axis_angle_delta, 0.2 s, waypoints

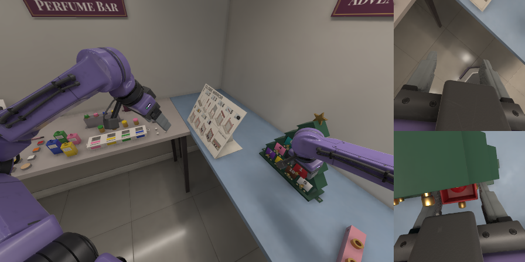R 632 -233 978, 33 -33 -88, -70 -71 0, 64. L 439 299 1199, 45 -12 -88, -25 -97 0, 72. Base. Camera 130 33 1468, 72 30 -62, 38 -93 0

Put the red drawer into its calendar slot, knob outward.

right position: -0.8 0.8 -0.3; rotation: -0.29 -0.91 -0.31 0.1
left position: 0.0 0.0 0.0
base: 0.0 0.0 0.0
